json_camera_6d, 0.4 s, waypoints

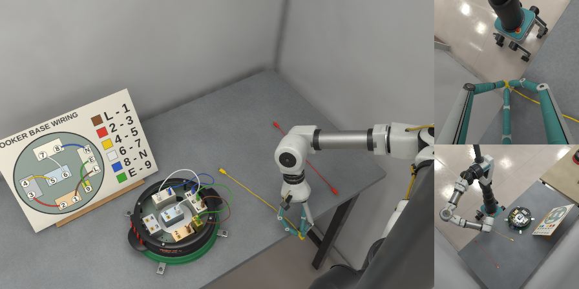R 254 266 1245, 19 84 51, -50 -36 79, 10, tips 0 -10 200, 11 6 199, -9 6 199. Base. Camera 1127, 1 -64 -77
{"arm": {"position": [0.254, 0.266, 1.245], "rotation": [-0.845, 0.402, -0.354, -0.501, -0.361, 0.786], "gripper": 0.010, "thumb": [0.000, -0.010, 0.200], "index": [0.011, 0.006, 0.199], "middle": [-0.009, 0.006, 0.199]}, "base": [0.000, 0.000, 0.000]}

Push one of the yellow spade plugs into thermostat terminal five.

{"arm": {"position": [0.261, 0.289, 1.255], "rotation": [-0.845, 0.404, -0.351, -0.534, -0.597, 0.598], "gripper": 0.009, "thumb": [0.000, -0.010, 0.200], "index": [0.010, 0.007, 0.200], "middle": [-0.009, 0.006, 0.200]}, "base": [0.000, 0.000, 0.000]}
